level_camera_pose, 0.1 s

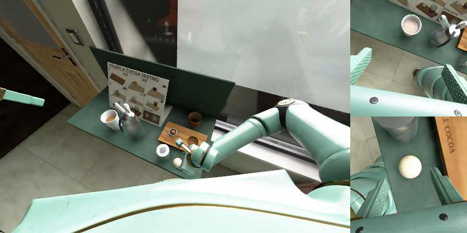R 32 581 145, -34 93 16, 43 0 90, 66. L -428 234 227, 11 90 43, 97 -1 -25, 110. Base. Head -6 55. Camera 661, 0 82 57, 100 0 0
R508645286466593516543500590066 L393559307511590543597499475110 B500500500 E500500

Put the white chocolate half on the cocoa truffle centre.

R507650287466593516544501590066
